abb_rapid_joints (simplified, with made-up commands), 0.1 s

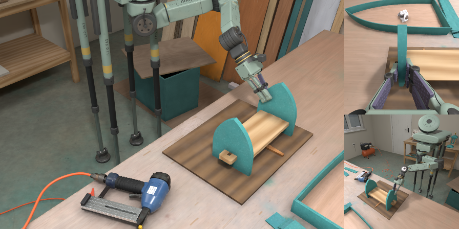R joints -66 104 91 110 120 60 -67, 862 110 136, 72 12 -68, 16 -99 -1, 15. Torso joints 608. Base. Camera 1542 -860 884, -64 49 -59, 62 79 0
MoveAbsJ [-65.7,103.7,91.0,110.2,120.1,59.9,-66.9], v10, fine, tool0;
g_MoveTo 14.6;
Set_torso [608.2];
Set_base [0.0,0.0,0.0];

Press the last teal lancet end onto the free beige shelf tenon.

MoveAbsJ [-69.1,103.4,89.9,113.6,119.2,57.7,-64.5], v150, fine, tool0;
g_MoveTo 0.0;
Set_base [0.1,0.0,0.0];
